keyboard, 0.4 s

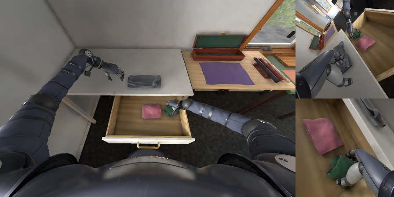R 196 746 370, 6 100 -7, -57 9 82, 76, tips 15 1 124, 21 92 125, 4 92 126, -13 93 122, -27 93 108. L -225 516 499, 4 99 13, -100 4 1, 62, tips 15 -8 125, 21 -85 126, 4 -85 125, -13 -85 121, -28 -88 109. Base. Head 0 57. Camera 1438, 0 84 54, 100 0 0

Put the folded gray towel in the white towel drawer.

R> r56 s1 x1
